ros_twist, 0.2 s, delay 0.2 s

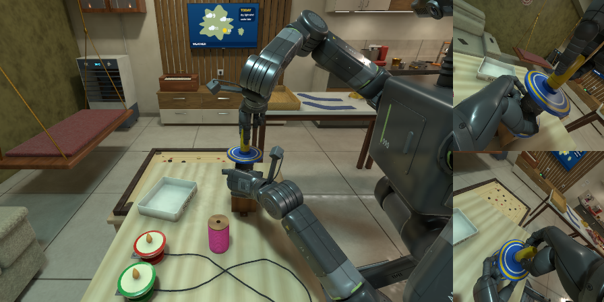R 460 -41 249, 0 0 -100, 17 -99 0, 20, tips 16 31 124, 24 67 125, 6 65 124, -10 40 63, -21 39 56. L 461 -34 137, -3 -93 -37, -100 3 0, 28, tips 16 -17 108, 16 -75 107, 6 -45 62, -10 -43 56, -22 -42 51. Base. Camera 422 574 537, 13 -87 -47, -99 -15 0

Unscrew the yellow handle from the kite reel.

right_twist: {linear: {x: 0.002, y: -0.001, z: -0.001}, angular: {x: 0.00, y: 0.01, z: 2.08}}
right_gripper: {position: 0.005}
right_thumb: {thumb_x: 0.000, thumb_y: 0.000, thumb_z: 0.000}
right_index: {index_x: 0.000, index_y: 0.000, index_z: 0.000}
right_middle: {middle_x: 0.000, middle_y: 0.000, middle_z: 0.000}
right_ring: {ring_x: 0.000, ring_y: 0.000, ring_z: -0.009}
right_little: {little_x: 0.000, little_y: 0.001, little_z: -0.005}
left_twist: {linear: {x: 0.001, y: -0.002, z: -0.001}, angular: {x: 0.00, y: 0.00, z: 0.00}}
left_gripper: {position: 0.013}
left_thumb: {thumb_x: 0.000, thumb_y: 0.000, thumb_z: 0.000}
left_index: {index_x: 0.000, index_y: 0.000, index_z: 0.000}
left_middle: {middle_x: 0.000, middle_y: 0.000, middle_z: 0.000}
left_ring: {ring_x: 0.000, ring_y: 0.000, ring_z: 0.000}
left_little: {little_x: 0.000, little_y: 0.000, little_z: 0.000}
cmd_vel: {linear: {x: 0.000, y: 0.000}, angular: {z: 0.00}}
